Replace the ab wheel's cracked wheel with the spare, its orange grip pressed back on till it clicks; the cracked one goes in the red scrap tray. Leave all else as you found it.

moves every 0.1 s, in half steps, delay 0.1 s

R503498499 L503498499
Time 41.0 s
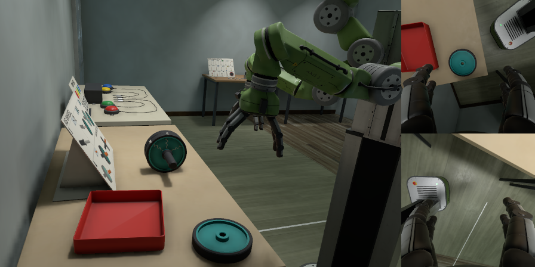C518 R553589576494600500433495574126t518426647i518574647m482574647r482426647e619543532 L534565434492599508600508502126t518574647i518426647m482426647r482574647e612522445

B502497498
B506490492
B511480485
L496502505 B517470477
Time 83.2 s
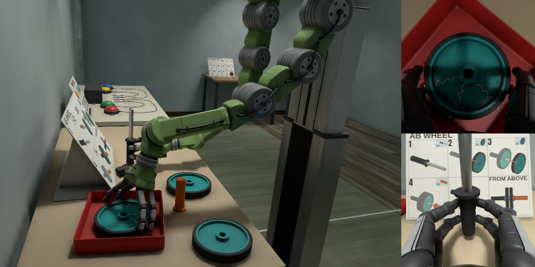C518 R439612532405512472472500596023t519480646i518519645m482520646r482480646e553564586 L454622441470592473429497570126t519587639i518412638m482416639r482583640e545545481

L509426499500498500500t500507494i500494496m500491495r500508496
L520436497500494500500t499505496i500496498r500507496
L544454492501488498500t499502498i500499500m500495497r500504498
L572468486501480498500m500500499
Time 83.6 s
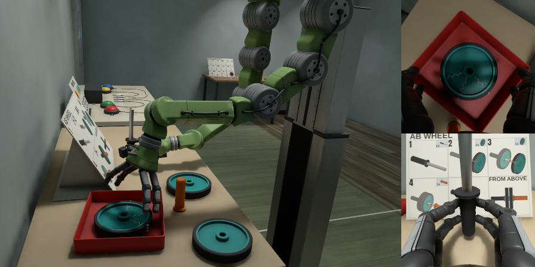C518 R439612532405512472472500596023t519480646i518519645m482520646r482480646e553563586 L459609441471592472426496567126t518592634i518408635m482408635r482590636e550546483

L594482482499472497500t500499501m500502501r500501500
L603490479499468497500m500501501
L608496479500468496500
L608502479500468496500
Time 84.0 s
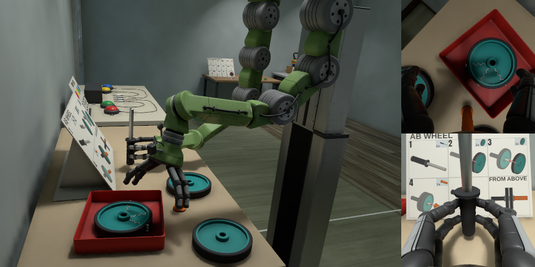C518 R439612532405512472472500596023t519480646i518519645m482520646r482480646e553564586 L480606436478592467413497549126t518591635i518409636m482409635r482591636e565551486

L607506476500466496500
L607506476499466497500
L606510478499468497500
L609516477500468496500
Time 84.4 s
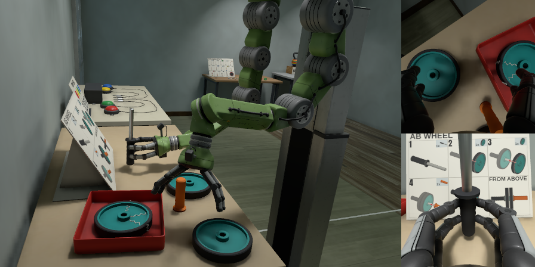C518 R439612532405512472472500596023t519480646i518519645m482520646r482480646e553563586 L500607432486592463405498530126t518591635i518409636m482409636r482591636e576553489

L600524478500470496500
L583536482499474497500
L557540487499482497500
L531536493
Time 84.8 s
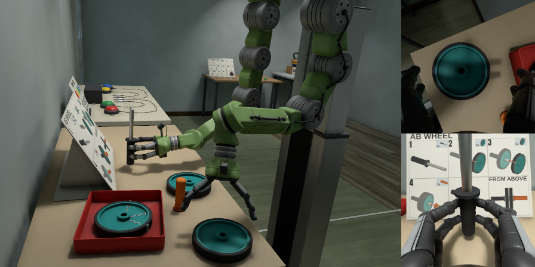C518 R439612532405512472472500596023t519480646i518519645m482520646r482480646e553563586 L520614428496592462400499510126t518591635i518409636m482409636r482591636e587555494

L512524498500496500500
L504510502500498500500
hold
hold
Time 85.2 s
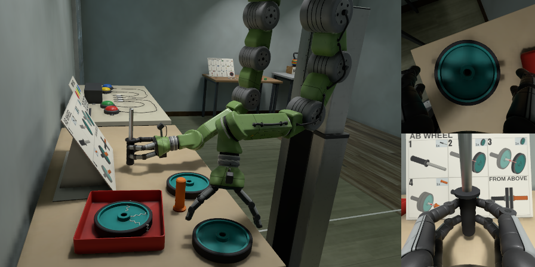C518 R439612532405512472472500596023t519480646i518519645m482520646r482480646e553563586 L521618427497592462400500508126t518591635i518409636m482409636r482591636e588556495

Rt500532483i501457472m501457474r501544473
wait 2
L504514500t500504496i500495497m500494497r500505497
L505528498t500507494i500492495m500492495r500508495
L505540498498500499500
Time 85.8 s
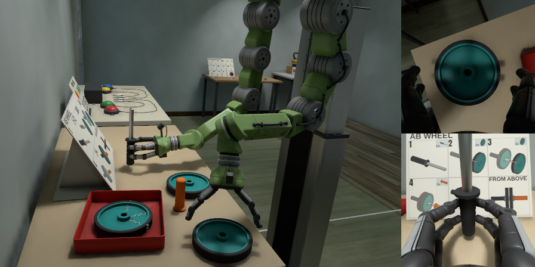C518 R439612532405512472472500596023t519480646i518519645m482520646r482480646e553563586 L522619427497592462400500508126t518592635i518408635m482408635r482592635e588556495

L503544499
L501540503
L501526503
L502512501
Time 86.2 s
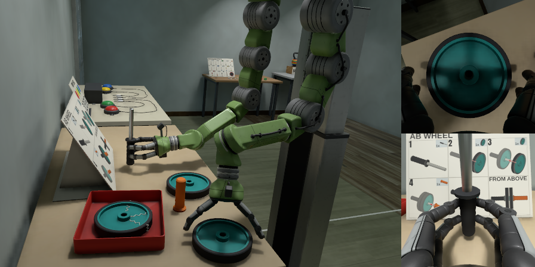C518 R439612532405512472472500596023t519480646i518519645m482520646r482480646e553563586 L522628427497592461400501508126t518598630i518401631m482403632r482599631e587557494

L504504502
hold
hold
hold
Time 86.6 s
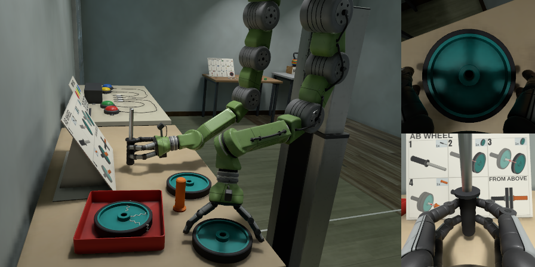C518 R439612532405512472472500596023t519480646i518519645m482520646r482480646e553563586 L522629427497592461400500508126t518598629i518401631m482403632r482599631e587558494

L501498503t500493506i500506503m500506504r500494503
L500496504t500487510i500512507m500512508r500489507
Lt500487510i500512508m500512508r500488508
Lt500488508i500512508m500510506r500489507
Lt500502499i500512508m500510507r500488508
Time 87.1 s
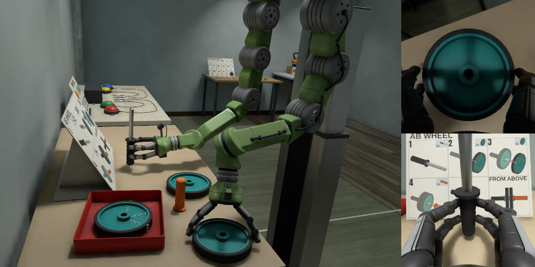C518 R439612532405512472472500596023t519480646i518519645m482520646r482480646e553563586 L522629427497592461400500508126t518588638i518411637m482412638r482589637e587557494

Li500500499m500501500r500487507
Lt500492504i500510505m500509504r500492504
L502500501t500477509i500531510m500531509r500470509
L504486502t500465511i500553511m500551510r500449509
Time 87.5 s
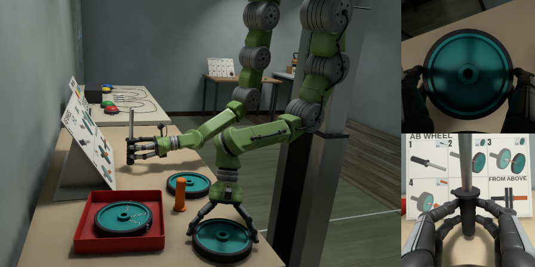C518 R439612532405512472472500596023t519480646i518519645m482520646r482480646e553563586 L522629428497592461400500508126t519586639i518414639m482418641r482582642e587557494

L502466501t500462510i500559510m500555508r500444507
L497438501499502502500r500445507
L494420509500504500500i500559510
L483408521500508500500i500558510m500555508
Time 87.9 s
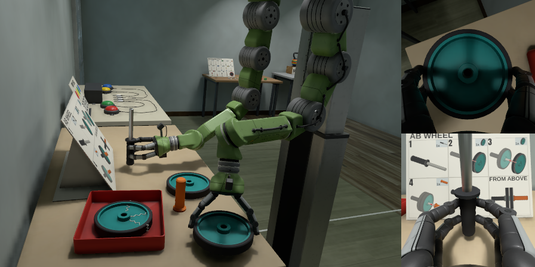C518 R439612532405512472472500596023t519480646i518519645m482520646r482480646e553564586 L522620428496592461400500509126t520584640i518415639m482419641r482580642e588557495

L471404536500512500500
L462408547500518500500
L454414555500522500500
L449422561500524500500
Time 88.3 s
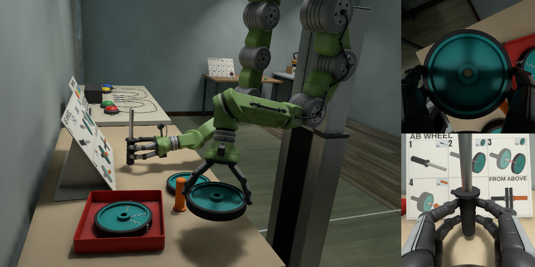C518 R439612532405512472472500596023t519480646i518519645m482520646r482480646e553563586 L513599437491592462402500522126t520584640i518415639m482419641r482580642e588552495

L445428566500524500500
L444434570500526500500
L442440574500528500500
L441444577500530500500
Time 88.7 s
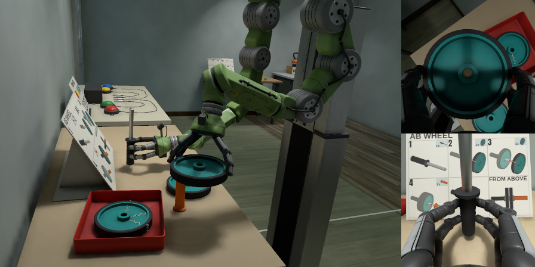C518 R439612532405512472472500596023t519480646i518519645m482520646r482480646e553563586 L501585452484592463408500540126t520584640i518415639m482419641r482580642e583549494

Ri501457473m501457474r501544473 L440446579499530502500t498465510i501559510m501555508r501446507
L440450579499530502500
L439454581502530501500
L440458584502530501500i501560510m501555508r501446507
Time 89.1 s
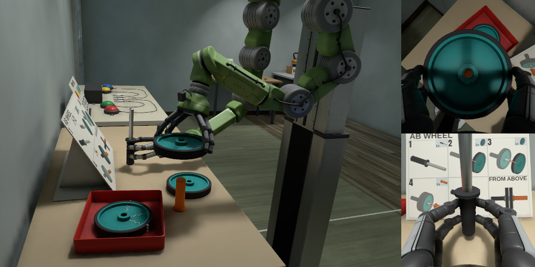C518 R439612532405512472472500596023t519480646i518519646m482520646r482480646e553563586 L489576466477591466418500557126t519585640i518415639m482419641r482580642e577546495

L442460584501530503500
L440462584499532502500
L439466586500532500500i501559510m501554508r501446507
L441468586502532501500
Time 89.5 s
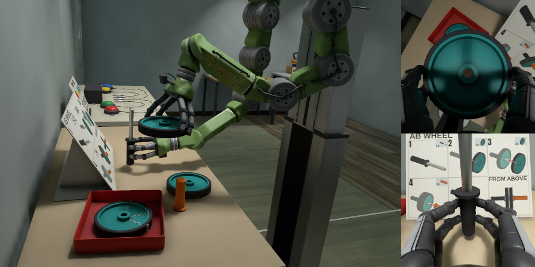C518 R439612532405512472472500596023t519480646i518519646m482520646r482480646e553563586 L474568487470591473435501576126t519585640i518415640m482419641r482580642e563541498

L441470586501532503500t498465509i501559509m501554507r501446507
L443474587501532503500i501560509m501554507r501446507
L443476587501532503500i501560510m501554508r501446507
L442478589501532503500i501560510m501554508r501446507
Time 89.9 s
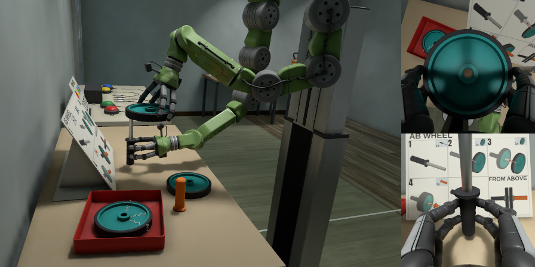C518 R439612532405512472472500596023t519480646i518519646m482520646r482480646e553563586 L462563503465591480451501587126t519585640i518415640m482420641r482580642e555537502

L444482591501532503500i501560509m501554507r501446507
L444486590501532503500i501559509m501554507r501446507
L448492587501532503500i501559510m501554508r501446507
L456500571501526503500i501560509m502554507r502446507
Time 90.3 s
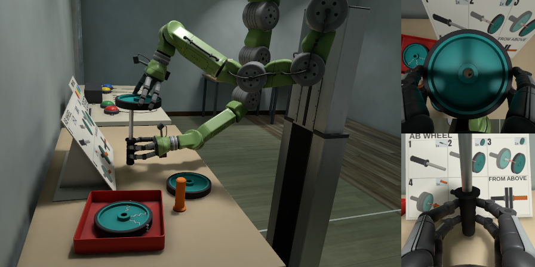C518 R439612532405512472472500596023t519480646i518519646m482520646r482480646e553563586 L449560522461591488473501596126t519585640i518415640m482420641r482580642e544531509

L469508554501520503500i502560509m502554507r502445507
L484512530501512503500i502560509m502554507r502445507
L496512509i502560510m502554508r502445507
L503506499i502560510m502554508r502445507
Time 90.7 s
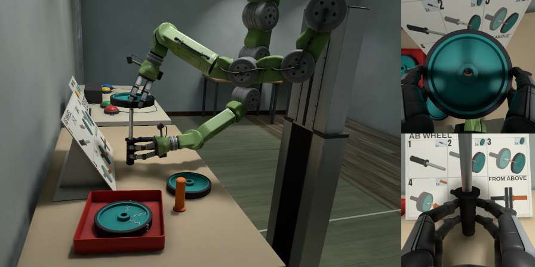C518 R439612532405512472472500596023t519480646i518519646m482520646r482480646e553564586 L442563533460591493485501599126t519585640i518415640m482420641r482580642e538528514

Li502560510m502554508r502445507
L503498497501500503500i502560510m502554508r502445507
Rt499532483i501457473m501457474r501544472 Lt497466510i502560510m502554508r502445507
Li502560510m502554508r502445507
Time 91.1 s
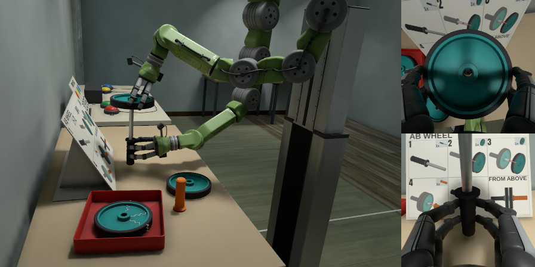C518 R439612532405512472472500596023t519480646i518519646m482520646r482480646e553564586 L443563532459591494485500599126t519585640i518415640m482420641r482580642e539529514

Li502560509m502554507r502445507
Lt498466509i502560509m502554507r502445507
Li502560509m502554507r502445507
Li502560509m502554507r502445507
L503496497i502560509m502554507r502445507
Li502560509m502554507r502445507
Li502560509m502554507r502445507
